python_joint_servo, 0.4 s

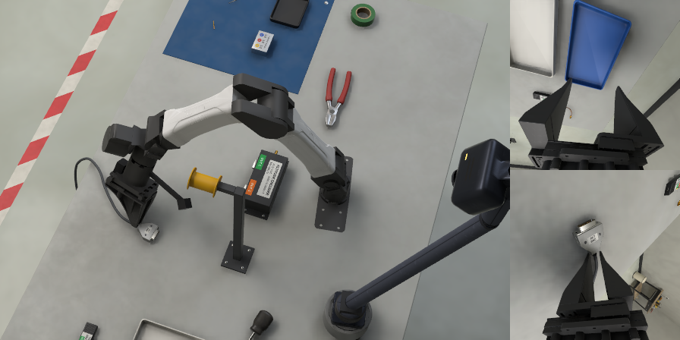R joints 7 32 96 27 61 34, 487 -140 18, 30 53 -79, 25 76 60, 16. L joints 1 23 78 78 89 -4, 396 296 111, 1 -2 -100, 8 100 -1, 75. Camera 146 638 1742, 5 -48 -87, -99 -16 3
right.servo_j([0.127, 0.557, 1.679, 0.477, 1.062, 0.593])
right.gripper.move(0.016)
left.servo_j([0.013, 0.408, 1.368, 1.355, 1.555, -0.067])
left.gripper.move(0.075)

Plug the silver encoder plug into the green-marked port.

right.servo_j([0.129, 0.560, 1.683, 0.470, 1.061, 0.599])
right.gripper.move(0.000)
